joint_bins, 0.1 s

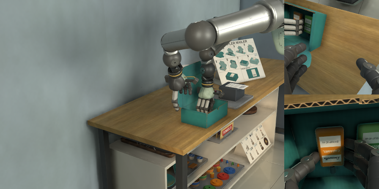R joints 76 3 -116 75 -60 -7 74, 481 12 770, 0 0 -100, 1 100 0, 42, tips 0 -30 144, 23 29 146, 0 29 146, -23 29 146. L joints 71 71 -87 111 -59 5 48, 466 278 927, 8 -41 -91, -17 89 -42, 92, tips 0 56 145, 23 -54 147, 0 -54 147, -23 -55 147. Torso joints 807. Base. Camera -379 1564 1473, 61 -73 -32, -78 -63 -4

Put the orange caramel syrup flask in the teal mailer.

128 128 128 128 128 128 128 55 128 126 129 128 130 129 128 130 129 128 130 129 128 128 128 128 128 128 128 186 128 128 128 128 128 128 128 128 128 128 128 128 128 128 128 128
